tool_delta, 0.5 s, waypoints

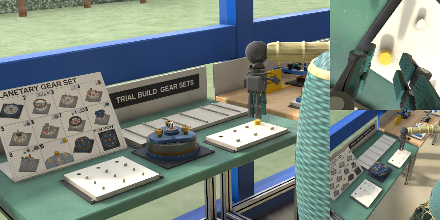R 327 546 1776, 0 100 0, -52 0 -85, 40. Camera 615, -2 28 96, 100 6 0

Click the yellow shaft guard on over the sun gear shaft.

R499500525500500500500
